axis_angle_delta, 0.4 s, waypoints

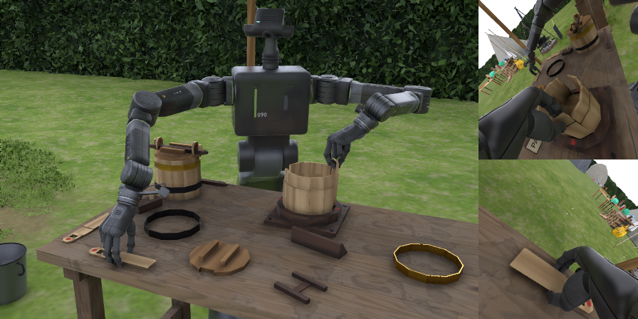R 625 -503 15, 0 0 -100, 87 -50 0, 40, tips 15 18 124, 24 73 125, 6 73 125, -10 40 66, -21 39 59. L 402 148 182, 1 -11 -99, -5 99 -11, 4, tips 15 -37 125, 24 -55 125, 7 -56 125, -10 -43 56, -22 -42 51. Base. Camera 1738 -306 638, -95 10 -31, 11 99 0

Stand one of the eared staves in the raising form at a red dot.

right position: 0.0 0.0 1.3; rotation: 0.03 0.98 0.17 0.2; gripper: 2.4; thumb: 0.1 1.1 -0.1; index: -0.1 -0.5 -0.1; middle: 0.0 -0.6 -0.1; ring: 0.0 0.0 -0.5; little: 0.1 0.1 -0.4
left position: 0.0 -0.4 -1.0; rotation: 1.00 -0.06 0.00 2.4; gripper: 0.0; thumb: 0.1 -1.1 -0.3; index: -0.1 0.5 -0.2; middle: -0.1 0.6 -0.3; ring: 0.0 0.0 0.0; little: 0.1 0.1 0.0
base: 0.0 0.0 0.0
